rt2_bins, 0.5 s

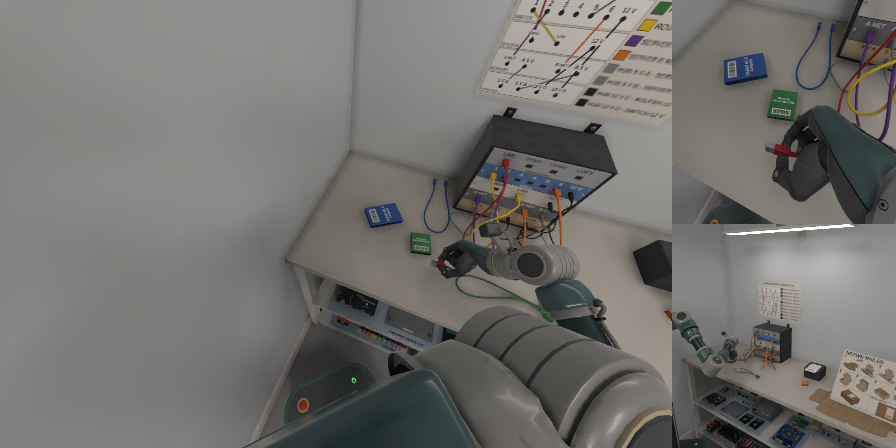R 257 -370 73, 11 60 -79, 73 -59 -34, 0, tips 18 35 107, 19 55 108, 7 45 63, -10 43 55, -22 42 50. Base. Camera 116 -32 633, 54 -21 -82, -37 -93 0

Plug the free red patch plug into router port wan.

0 123 120 152 145 170 73 255 128 128 128 128 128 128 128 128 128 128 128 128 128 128 128 128 128 128
